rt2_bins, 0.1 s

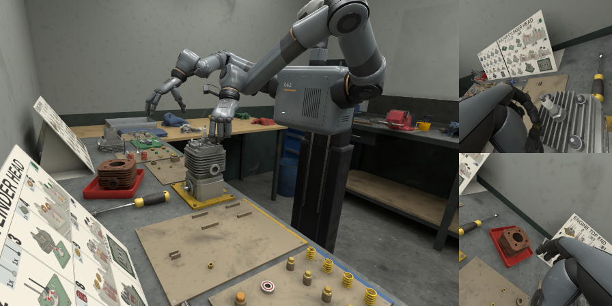R 526 -330 232, -2 0 -100, 99 -10 -2, 96, tips 17 -21 118, 30 113 120, 6 114 121, -19 114 117. L 517 -10 179, 0 0 -100, -77 -64 0, 0, tips 17 -35 107, 25 -56 109, 6 -44 67, -13 -40 59. Base. Camera 977 584 379, -62 -73 -29, -77 64 4

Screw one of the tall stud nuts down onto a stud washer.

0 128 128 128 128 128 128 0 128 128 128 128 128 128 128 128 128 128 128 128 128 128 128 128 128 85 255 128 128 128 128 128 128 128 128 127 128 128 128 128 128 128
